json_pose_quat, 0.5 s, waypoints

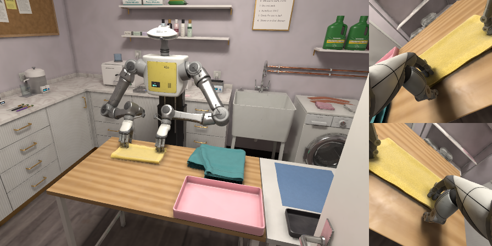R 470 -111 25, 0 0 -100, 100 4 0, 46, tips 14 21 134, 25 83 136, 6 83 135, -11 81 131. L 462 107 24, 1 0 -100, -100 -4 -1, 46, tips 14 -20 134, 25 -82 135, 6 -83 135, -11 -81 132. Base. Camera 1629 556 730, -89 -23 -40, -25 97 2
{"right": {"position": [0.470, -0.111, 0.025], "rotation": [0.001, -0.693, -0.721, -0.002], "gripper": 0.046, "thumb": [0.014, 0.021, 0.134], "index": [0.025, 0.083, 0.136], "middle": [0.006, 0.083, 0.135], "ring": [-0.011, 0.081, 0.131]}, "left": {"position": [0.462, 0.107, 0.024], "rotation": [0.002, -0.719, 0.695, -0.003], "gripper": 0.046, "thumb": [0.014, -0.020, 0.134], "index": [0.025, -0.082, 0.135], "middle": [0.006, -0.083, 0.135], "ring": [-0.011, -0.081, 0.132]}, "base": [0.000, 0.000, 0.000]}

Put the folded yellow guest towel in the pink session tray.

{"right": {"position": [0.435, -0.109, 0.023], "rotation": [0.002, -0.695, -0.719, 0.002], "gripper": 0.043, "index": [0.025, 0.081, 0.136], "middle": [0.006, 0.080, 0.136], "ring": [-0.012, 0.081, 0.131]}, "left": {"position": [0.429, 0.107, 0.022], "rotation": [0.002, -0.716, 0.698, 0.001], "gripper": 0.044, "index": [0.025, -0.082, 0.136], "middle": [0.006, -0.081, 0.135], "ring": [-0.011, -0.082, 0.132]}}
